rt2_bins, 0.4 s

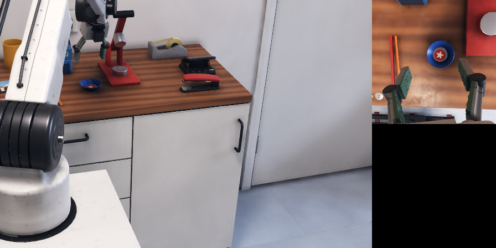R 876 -306 131, 35 6 -94, 17 -98 0, 80. Camera -1024 98 942, 82 -33 -48, -34 -94 7

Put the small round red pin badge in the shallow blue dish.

0 126 129 132 128 128 128 93
